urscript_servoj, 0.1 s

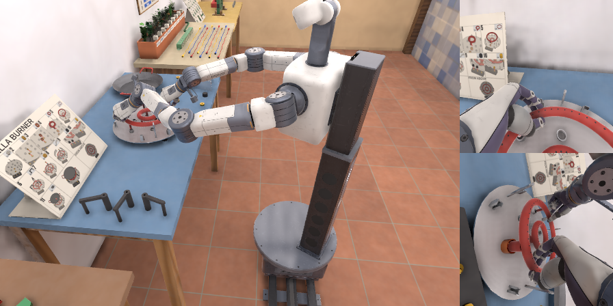R joints 85 -4 -93 57 52 -50 6, 705 136 86, 44 -27 -86, 52 86 0, 14, tips 13 32 124, 23 61 126, 6 61 125, -10 43 56, -22 42 51. L joints 72 31 -66 55 33 -61 98, 818 324 86, 44 -27 -86, -52 -86 0, 13, tips 15 -32 124, 24 -60 125, 7 -59 125, -10 -43 56, -22 -42 51. Torso joints 622. Base. Camera -276 1015 819, 45 -64 -63, -82 -57 -1
servoj([1.4769, -0.0742, -1.6179, 0.9966, 0.9033, -0.8803, 0.1126]) # right
rq_move(218) # right
set_thumb([0.013, 0.032, 0.124]) # right
set_index([0.023, 0.061, 0.126]) # right
set_middle([0.006, 0.061, 0.125]) # right
set_ring([-0.010, 0.043, 0.056]) # right
set_little([-0.022, 0.042, 0.051]) # right
servoj([1.2610, 0.5400, -1.1528, 0.9519, 0.5831, -1.0596, 1.7137]) # left
rq_move(221) # left
set_thumb([0.015, -0.032, 0.124]) # left
set_index([0.024, -0.060, 0.125]) # left
set_middle([0.007, -0.059, 0.125]) # left
set_ring([-0.010, -0.043, 0.056]) # left
set_little([-0.022, -0.042, 0.051]) # left
set_torso([0.622])
set_base([0.000, 0.000, 0.0000])

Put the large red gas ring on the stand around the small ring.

servoj([1.4699, -0.0764, -1.6203, 0.9925, 0.8968, -0.8754, 0.1149]) # right
rq_move(254) # right
set_thumb([0.018, 0.059, 0.113]) # right
set_index([0.021, 0.045, 0.120]) # right
set_middle([0.005, 0.049, 0.119]) # right
set_little([-0.021, 0.041, 0.052]) # right
servoj([1.2523, 0.5383, -1.1516, 0.9479, 0.5766, -1.0503, 1.7185]) # left
rq_move(255) # left
set_thumb([0.019, -0.061, 0.112]) # left
set_index([0.021, -0.044, 0.119]) # left
set_middle([0.005, -0.047, 0.118]) # left
set_ring([-0.010, -0.042, 0.056]) # left
set_little([-0.021, -0.041, 0.051]) # left
set_base([0.000, 0.000, 0.0002])
